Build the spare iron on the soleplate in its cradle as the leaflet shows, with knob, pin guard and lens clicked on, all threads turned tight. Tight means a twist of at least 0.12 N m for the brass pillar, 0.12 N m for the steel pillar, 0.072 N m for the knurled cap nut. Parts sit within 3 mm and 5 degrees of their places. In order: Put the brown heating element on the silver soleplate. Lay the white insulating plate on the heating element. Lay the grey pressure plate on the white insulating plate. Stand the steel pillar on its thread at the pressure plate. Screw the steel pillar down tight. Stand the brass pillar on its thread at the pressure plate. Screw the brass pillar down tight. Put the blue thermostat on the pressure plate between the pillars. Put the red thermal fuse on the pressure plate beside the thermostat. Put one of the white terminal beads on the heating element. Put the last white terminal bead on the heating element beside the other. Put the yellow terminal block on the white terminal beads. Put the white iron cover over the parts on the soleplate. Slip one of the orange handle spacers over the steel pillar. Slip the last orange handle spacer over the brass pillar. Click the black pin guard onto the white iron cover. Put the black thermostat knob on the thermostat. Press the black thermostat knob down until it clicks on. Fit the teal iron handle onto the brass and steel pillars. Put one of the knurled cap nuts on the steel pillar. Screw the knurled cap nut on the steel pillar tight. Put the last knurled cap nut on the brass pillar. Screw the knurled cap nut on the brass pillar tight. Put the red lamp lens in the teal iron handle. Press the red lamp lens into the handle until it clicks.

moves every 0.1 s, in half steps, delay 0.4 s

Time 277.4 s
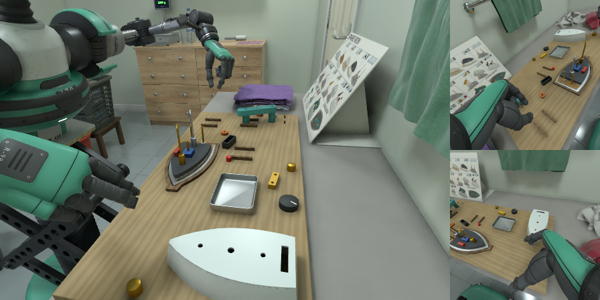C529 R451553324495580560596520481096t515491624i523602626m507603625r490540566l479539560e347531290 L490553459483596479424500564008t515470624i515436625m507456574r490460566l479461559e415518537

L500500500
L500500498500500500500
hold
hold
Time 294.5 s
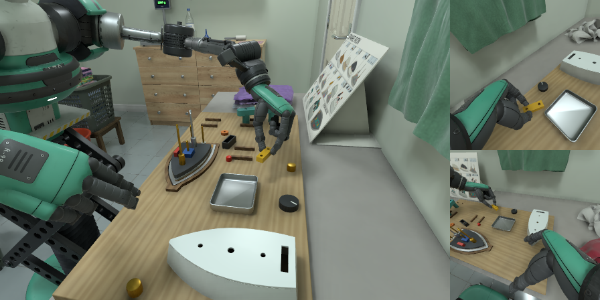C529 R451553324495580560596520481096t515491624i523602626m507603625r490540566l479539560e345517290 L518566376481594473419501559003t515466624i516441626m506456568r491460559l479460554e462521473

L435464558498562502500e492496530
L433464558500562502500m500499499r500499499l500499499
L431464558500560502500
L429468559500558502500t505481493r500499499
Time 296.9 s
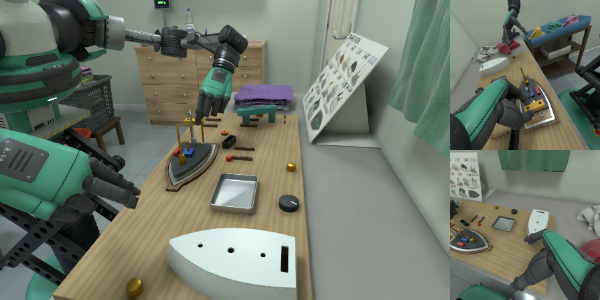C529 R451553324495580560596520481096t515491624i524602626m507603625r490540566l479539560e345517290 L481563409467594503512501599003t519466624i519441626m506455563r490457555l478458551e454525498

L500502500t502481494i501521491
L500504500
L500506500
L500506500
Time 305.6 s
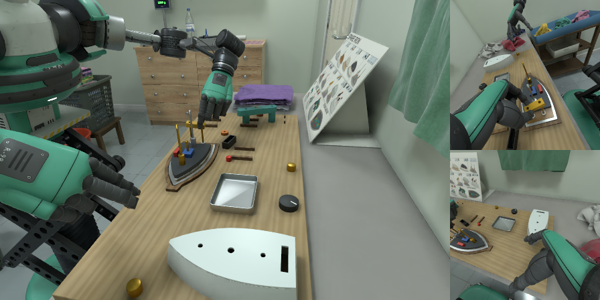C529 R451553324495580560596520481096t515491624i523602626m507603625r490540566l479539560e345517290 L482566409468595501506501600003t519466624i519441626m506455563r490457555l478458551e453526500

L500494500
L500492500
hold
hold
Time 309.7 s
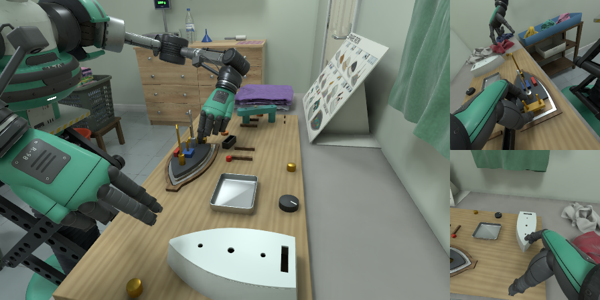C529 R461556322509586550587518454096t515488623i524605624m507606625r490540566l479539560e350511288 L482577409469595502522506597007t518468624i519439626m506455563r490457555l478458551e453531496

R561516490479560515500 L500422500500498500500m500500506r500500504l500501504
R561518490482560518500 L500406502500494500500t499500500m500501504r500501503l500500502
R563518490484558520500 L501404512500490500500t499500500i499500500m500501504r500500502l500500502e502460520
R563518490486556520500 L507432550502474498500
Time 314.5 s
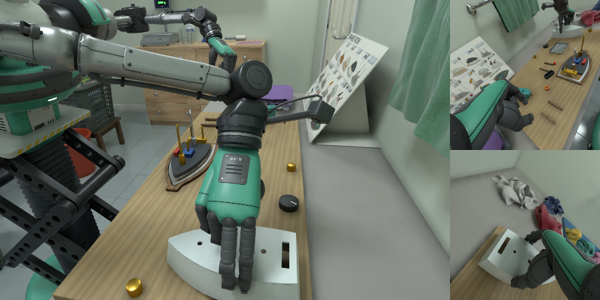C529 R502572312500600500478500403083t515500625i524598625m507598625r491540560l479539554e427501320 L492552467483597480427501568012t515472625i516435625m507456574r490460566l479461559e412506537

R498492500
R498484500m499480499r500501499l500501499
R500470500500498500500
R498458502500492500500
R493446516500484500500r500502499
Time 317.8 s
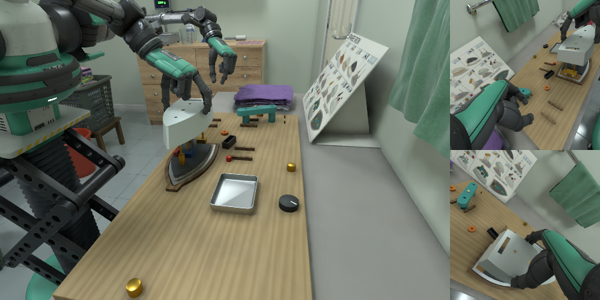C529 R473552397500600497598500478083t515499625i523598625m506597625r490543556l478541551e425481324 L492552467483597480427501568012t515472625i516435625m507456574r490460566l479461559e412506537

R498500502500498500500
R498502502
R498504500500498500500
hold
R500502500
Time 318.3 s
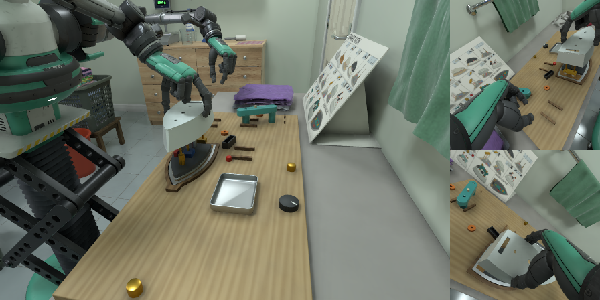C529 R473553397500600497597500478083t515499625i523598626m506597625r490543556l478541551e425481324 L492552467483597480427501568012t515472625i516435625m507456574r490460566l479461559e412506537

R500504500
R500506500
R500504500
R500504500
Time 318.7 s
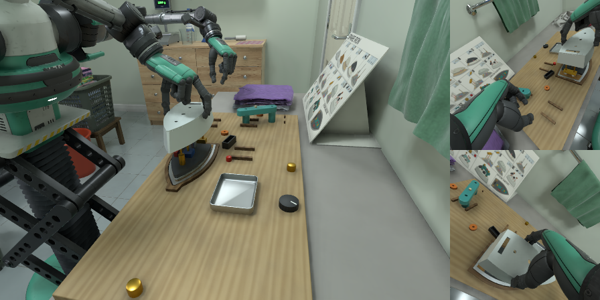C529 R473554397500600497598500479083t515499625i523598626m506597625r490543556l478541551e425482324 L492552467483597480427501568012t515472625i516435625m507456574r490460566l479461559e412506537

R498504500
hold
R500500500t501538496i499478501
hold
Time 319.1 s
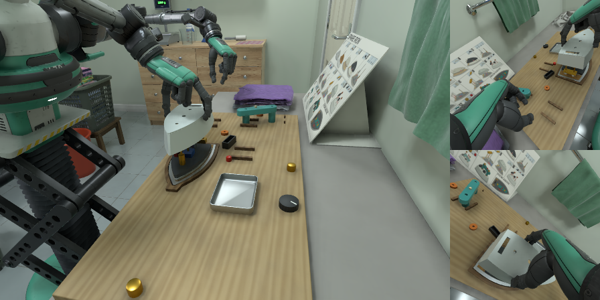C529 R473555397500600497598500479083t515499625i523598626m506597625r490543556l478541551e425482324 L492552467483597480427501568012t515472625i516435625m507456574r490460566l479461559e412506537

hold
R498512498e501496506
R498528498e505506505
R500540500
R500550500
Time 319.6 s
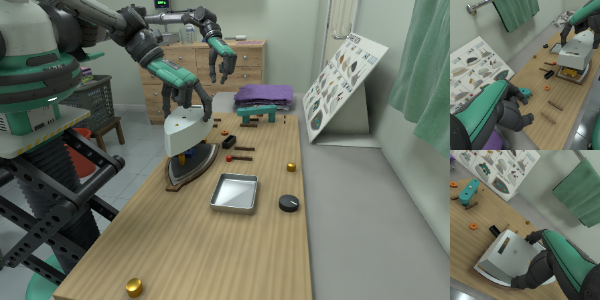C529 R473556397500600497598500479083t515499624i523598625m506597626r490543556l478541551e425483324 L492552467483597480427501568012t515472625i516435625m507456574r490460566l479461559e412506537

R500548500
R500544500
R500534500
R498526500
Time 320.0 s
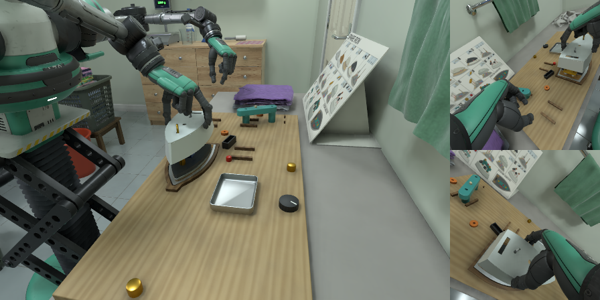C529 R473561397500600497598500479083t514499624i523598625m506597626r490543556l478541551e427484325 L492552467483597480427501568012t515472625i516435625m507456574r490460566l479461559e412506537

R498512500
hold
hold
Rt501530499i499484501m500486499
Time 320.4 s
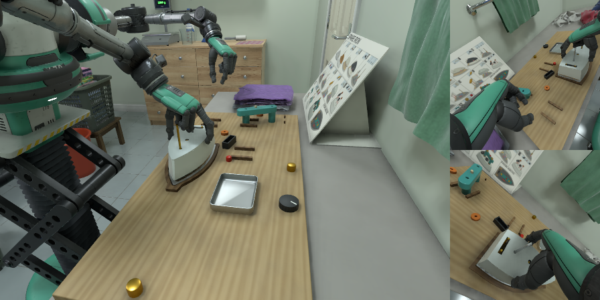C529 R473571397500600497598500479083t514499624i523598625m506597626r490543556l478541551e429489327 L492552467483597480427501568012t515472625i516435625m507456574r490460566l479461559e412506537

R500496500t500510501i500495501m500495500
Rt500499500i500501500m500501500
R500494500t500499500i500501500m500501500
R500494500t500499500i500502500m500502500
R500492500t500499500i500502500m500502500
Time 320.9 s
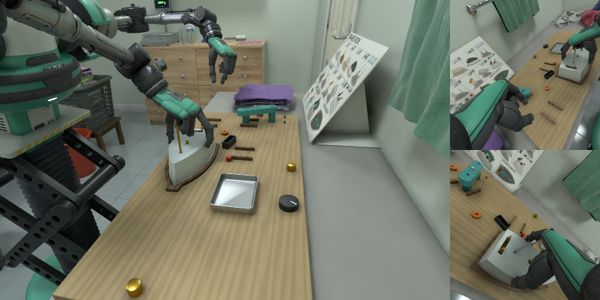C529 R473573397500600497598500479083t514499624i523598625m506597626r490543556l478541551e429490327 L492552467483597480427501568012t515472625i516435625m507456574r490460566l479461559e412506537

R500486500t500494500i500505500m500505500r500499501l500499501
R498480500t501491499i500505499m500507500r500499502l501498503
R498476500r500498506l500498505
R500478500t501497499r500499504
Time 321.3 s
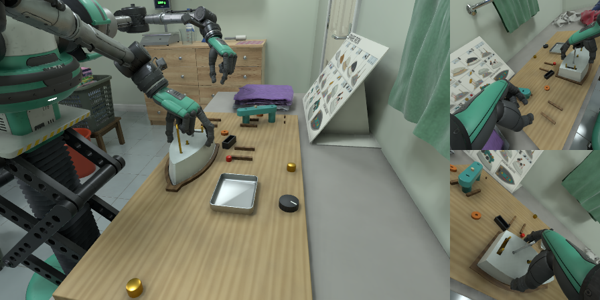C529 R473572397500600497598500479088t514496624i524599625m506598626r490543556l478541551e429490327 L492552467483597480427501568012t515472625i516435625m507456574r490460566l479461559e412506537

R500486498
Rr500498503l501500502
Rr500498503
Rr500499503
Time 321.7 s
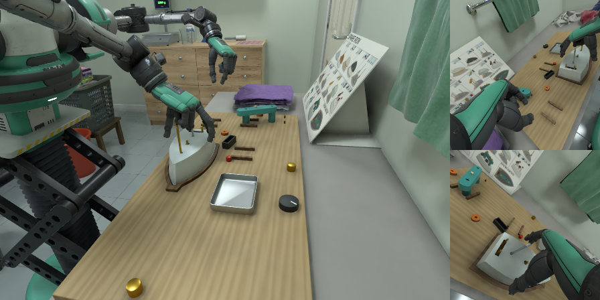C529 R473568397500600497598500479096t515488623i524605624m506605626r490542558l479540553e428488326 L492552467483597480427501568012t515472625i516435625m507456574r490460566l479461559e412506537

Rr500500502l500500502
hold
Ri499500500m500492500
Ri496500500m499465493
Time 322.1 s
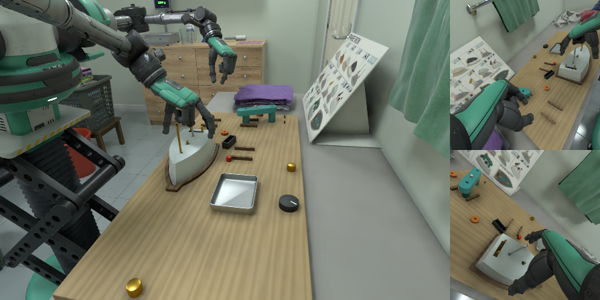C529 R473567397500600497598500479096t515488623i524606624m506606626r490539563l479539557e428487326 L492552467483597480427501568012t515472625i516435625m507456574r490460566l479461559e412506537

Ri493500499m499444471r500501501
Ri493500499m500449455l500500501
Rm501472461
hold
Ri499500500m500498493
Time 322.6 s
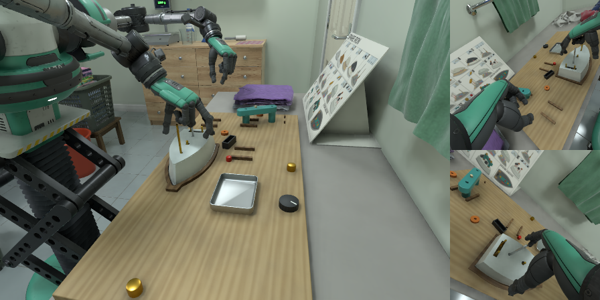C529 R473567397500600497598500479092t515488623i521606624m506584623r490539565l479539559e428487326 L492552467483597480427501568012t515472625i516435625m507456574r490460566l479461559e412506537

Rm500499494
hold
R500494502t500509501i500489502
R500478502500496500500t500515502i500483501
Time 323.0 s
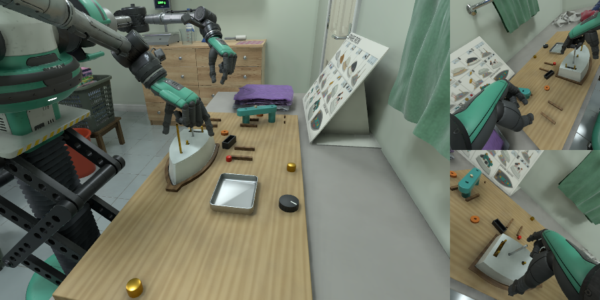C529 R473567397500600497598500479072t515488623i516606623m506544580r490540566l478539560e428487326 L492552467483597480427501568012t515472625i516435625m507456574r490460566l479461559e412506537

R504462507502490500500t500515499i500483495
R511454520506482499500t500513493i500486488
R521456538510476498500t500513486i501488484
R536468562514468499500t500511484i501489488
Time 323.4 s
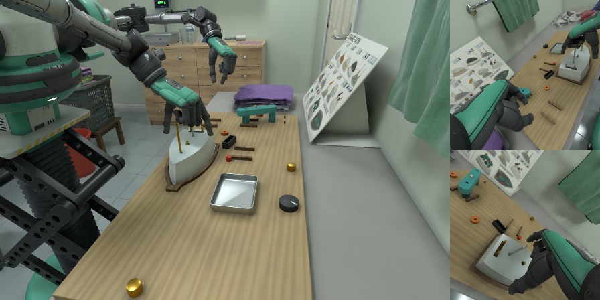C529 R473566397500600497598500479064t515492624i515600625m506543574r490540566l478539560e428487326 L492552467483597480427501568012t515472625i516435625m507456574r490460566l479461559e412506537

R548484577516462500500t500510489i501491494
R553496582516458500500t500505494i500497498e523524528
R553504582517456502500t500503498i500497500e527530537
R551520581517456504500t501505499i500498500e530544541
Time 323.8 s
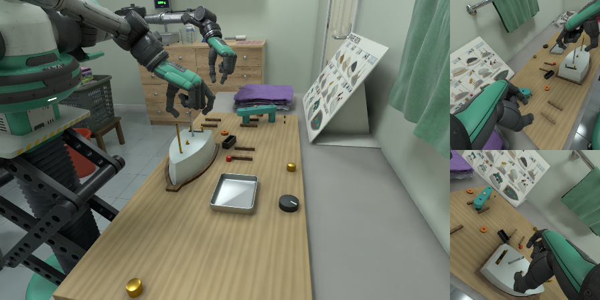C529 R476557404501600503600500494035t516511615i516579611m506543574r490540566l478539560e426484324 L492552467483597480427501568012t515472625i516435625m507456574r490460566l479461559e412506537

R547540573517458504500t501504499i501496499m500500499e530560541
R537562557517460504500t500499500i500499500m500501500e524570534
R527576539515464505500t500499500i500499500
R517576521513470505500t500505499i501494498m501500498r500500498l501500498
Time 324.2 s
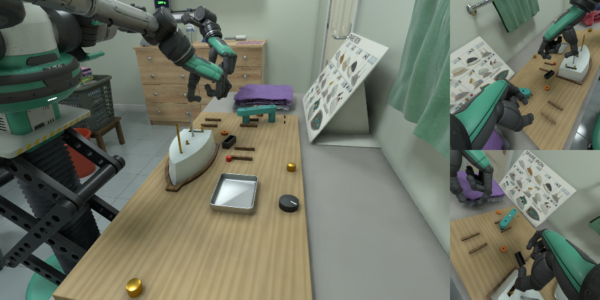C529 R487556422495599514597501525025t516518606i517573608m506543574r490540566l478539560e431489331 L492552467483597480427501568012t515472625i516435625m507456574r490460566l479461559e412506537

R508566510509478504500t500502500i500501500m501500500r499500500l501500500
R503550505507484503500t500503499i500498499
R500536502504490501500t500499501i499504502r500500501l500500501
R500518498i500502501r500500501
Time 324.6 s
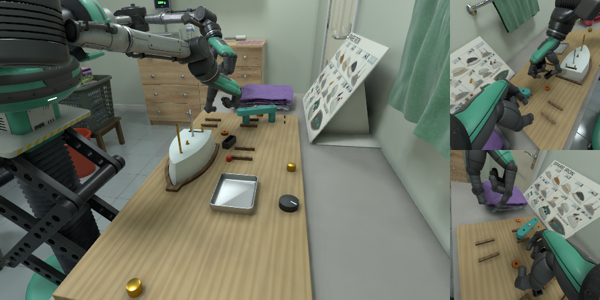C529 R494569434486597522586501552023t516520606i517571607m506544574r490540566l478539560e436502338 L492552467483597480427501568012t515472625i516435625m507456574r490460566l479461559e412506537

R500506498500498500500
Ri500501500
hold
R498502500
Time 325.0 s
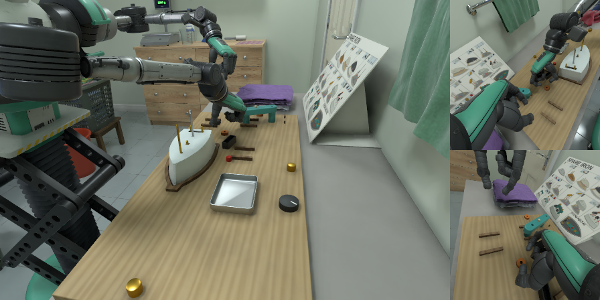C529 R495579435481595524579500561019t516523606i517570607m507544574r490540566l479539559e436513340 L492552467483597480427501568012t515472625i516435625m507456574r490460566l479461559e412506537

R498514500
R498526500
R498532500
R498532498
R498526500
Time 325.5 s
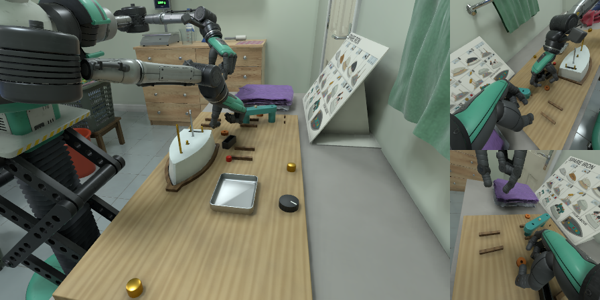C529 R495579435481595524579500561020t516523607i517571608m507544574r490540566l479539560e436514340 L492552467483597480427501568012t515472625i516435625m507456574r490460566l479461559e412506537

R498518500
hold
hold
Rt501504500i501496500
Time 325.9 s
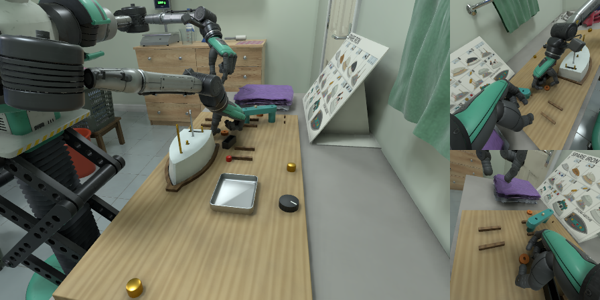C529 R494585435481595524579500561020t516523607i517571608m507544574r490540566l479539560e436518341 L492552467483597480427501568012t515472625i516435625m507456574r490460566l479461559e412506537

Rt501505500i501495500
hold
R502500502i500495500
Ri500495500
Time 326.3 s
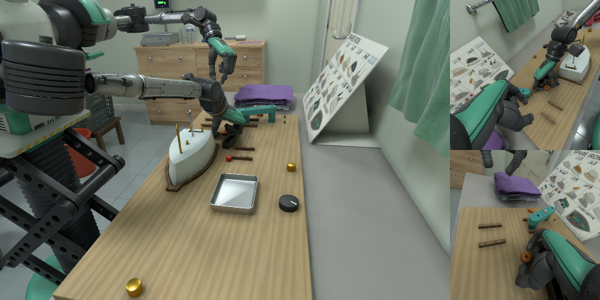C529 R494588435481595524579500561020t516523606i517571608m507544574r490540566l479539560e436519342 L492552467483597480427501568012t515472625i516435625m507456574r490460566l479461559e412506537

Rt500502500i500495500
Rt500499500i500499500
Rt500501499i501498498m499500499r500500499l500500499
R498496500t500505498i501495497m500500497r500500497l500500497
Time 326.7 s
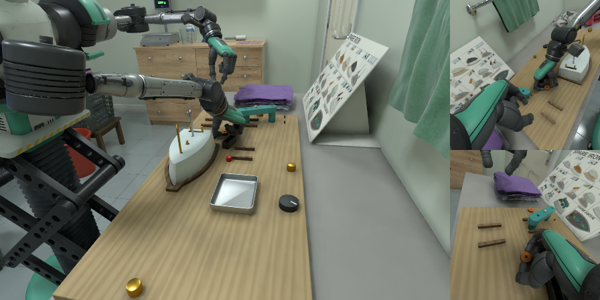C529 R494588435481595524579500561012t518527606i518565608m507544574r490540566l479539560e436519342 L492552467483597480427501568012t515472625i516435625m507456574r490460566l479461559e412506537

R498490500t500507498i501493497l501500497
R500474500i501494498m500500497r500500497
R500458498500502500500t500507497i501492497m500500497r500500497l501501497
R493444489500506500500t501507497m500500497
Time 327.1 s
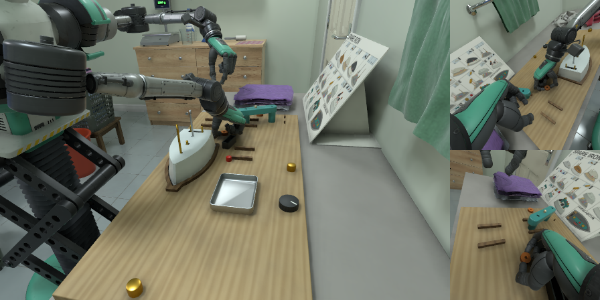C529 R494588435481595524579500561012t517527606i518563608m507544574r490540566l479539559e436519342 L492552467483597480427501568012t515472625i516435625m507456574r490460566l479461559e412506537

R485434479500510500500t501504498i501493497m500500497r500500497
R470430458500514500500i501494498m500500497r500501497l500500498e483438444
R458430440500518500500t500504498i501493497m500500497l500500498
R452432431500522502500t500505498m500500497r500501497l500500498
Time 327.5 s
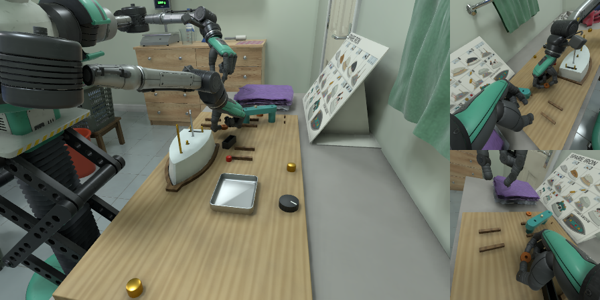C529 R494581435481595524580500560010t517529606i518563608m506544569r490540562l479540555e436516341 L492552467483597480427501568012t515472625i516435625m507456574r490460566l479461559e412506537

R452434431500522502500t500506497i502491496m500500497l500501498
R452436431500522502500m500501498r500501498
R455440434500520502500m500501498
R458452442500516500500r500501499l500501499
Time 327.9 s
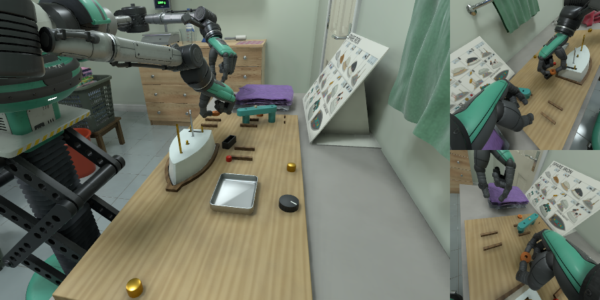C529 R488567424485595526587500550009t518529606i518563608m507544566r490541559l479540553e433504329 L492552467483597480427501568012t515472625i516435625m507456574r490460566l479461559e412506537

R464468451498512500500r499502499
R479498470498508502500
R493520487
R500522498500502502500t500505498
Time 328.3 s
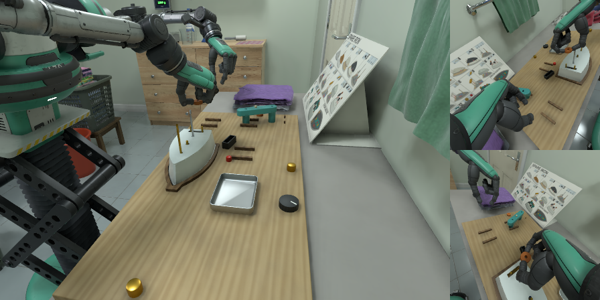C529 R478554410489595529593500536010t518529606i518563608m506545563r490542556l478541551e422495314 L492552467483597480427501568012t515472625i516435625m507456574r490460566l479461559e412506537

Rt500502499i501494498
Ri500495498m500500501r500500501l501500501
Rm500500502l501499501
Rr500499502
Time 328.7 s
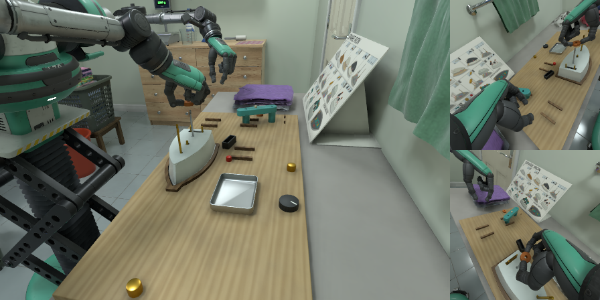C529 R474554405490595529595500531010t518529606i518563608m507545562r490543556l478542551e416494307 L492552467483597480427501568012t515472625i516435625m507456574r490460566l479461559e412506537

R500504498502500502500l500499501
R502508498507500503500
R502508498
R500504500
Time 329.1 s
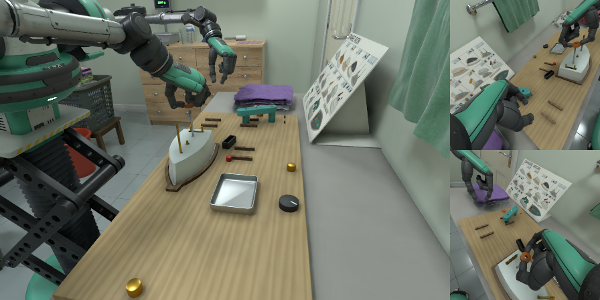C529 R474554405490595529595500530010t518529607i518563608m506545564r490543557l478541551e416495307 L492552467483597480427501568012t515472625i516435625m507456574r490460566l479461559e412506537

R500504500
R500506500
R500506500
R500506500
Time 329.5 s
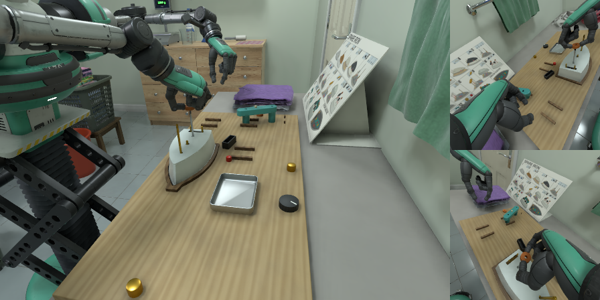C529 R474556404489594532595501530010t518529607i518563608m506545564r490542558l478541552e416496307 L492552467483597480427501568012t515472625i516435625m507456574r490460566l479461559e412506537

R500506500e500494500
R500506500
hold
hold
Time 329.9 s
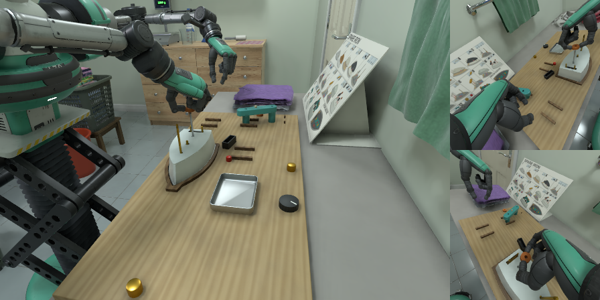C529 R474557405489594532595501530010t518529607i518563608m506545564r490542558l478541552e416497307 L492552467483597480427501568012t515472625i516435625m507456574r490460566l479461559e412506537

hold
R498514498
R498530498
R500542500
R500550500
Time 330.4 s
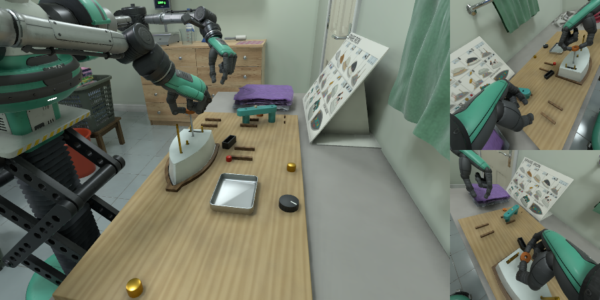C529 R475558405489594532595501530010t518529607i518563608m506545564r490542558l478541552e416496307 L492552467483597480427501568012t515472625i516435625m507456574r490460566l479461559e412506537

R500548500
R500544500
R500536500
R500524500
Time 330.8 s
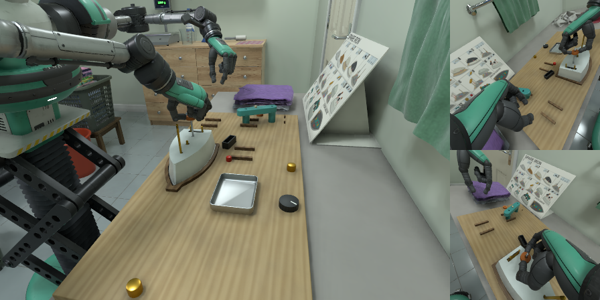C529 R474563404489594532595501530010t518529607i518563608m506545564r490542558l478541552e417499307 L492552467483597480427501568012t515472625i516435625m507456574r490460566l479461559e412506537

R500512500
hold
Rt499503498i501494497
Ri501493497r500501499
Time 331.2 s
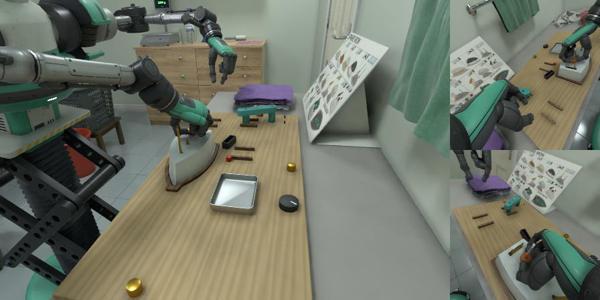C529 R474573404489594532595501530010t518529607i518563608m506545564r490542558l478541552e418504308 L492552467483597480427501568012t515472625i516435625m507456574r490460566l479461559e412506537

Rt499504498i501492497m500500499l500501499
Rt499505498r500501498
Rt500506497i502491496
Rm500500499 Lt500504501i499494502
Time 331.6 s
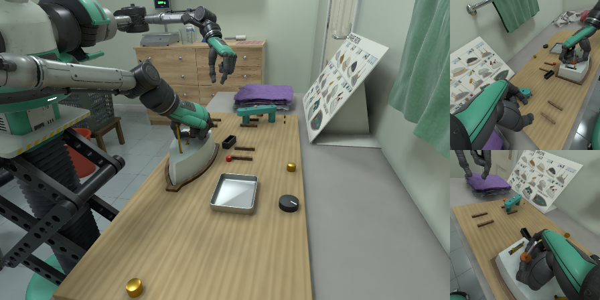C529 R474574405489594533595500530010t518529606i518563608m506545564r490542558l478541552e418505308 L492552467483597480427501568012t515472625i516435625m507456574r490460566l479461559e412506537

Lt499516502i498481503
Lt499530501i499468501
Lt500534498i501467497
Lt501526496
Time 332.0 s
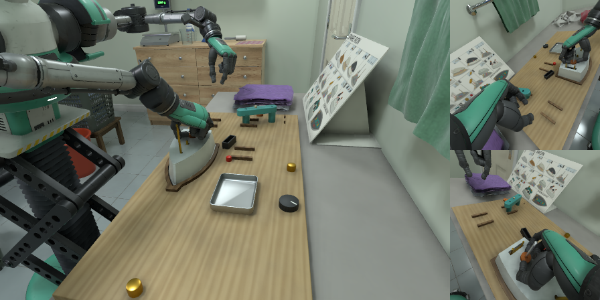C529 R474574405489594532595500530010t518529606i518563608m507545563r490543556l478542551e418505308 L492552467483597480427501568012t515472625i516435625m507456574r490460566l479461559e412506537

Li501490497
hold
hold
hold
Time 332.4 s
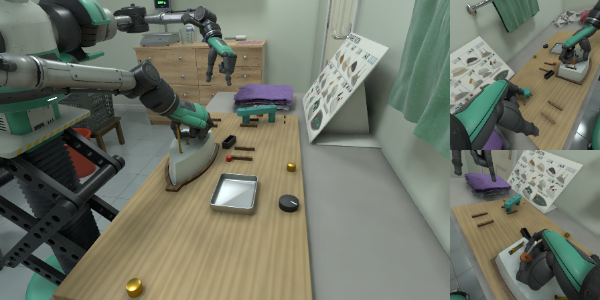C529 R474574405489594532595500530010t518529606i518563608m507545563r490543556l478542551e418505308 L492552467483597480427501568060t515503625i515401626m507456574r490460566l479461559e412506537

Rt500505498i501493497 L515510501500488502500t500492502i500503501
R500500498t500502499i500497499 L529522502500476502500t500486502i500508501
R500498500t500499500i500501500 L540530503498464500500t500485500i500512501
Rt500498500 L546534504498456500500t500488496i500510498
R500496500t500497500i500502500 L552540503498448500500t500490490i500509492
